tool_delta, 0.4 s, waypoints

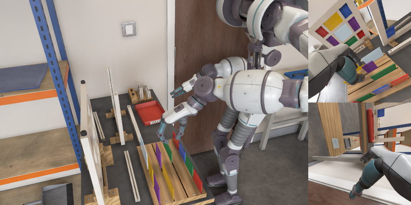R 160 793 1412, -45 69 57, -78 1 -63, 119, tips 21 -14 152, 30 130 154, 6 130 154. L 50 621 727, -8 100 -5, 97 9 24, 32, tips 22 -32 153, 30 -84 154, 6 -84 154. Base. Camera 774, -2 53 85, 100 4 0

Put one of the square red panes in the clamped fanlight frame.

R500500500500500500500t500500500i500500500m500500500 L355560536501503498499t500500500i500500500m500500500 B500500500
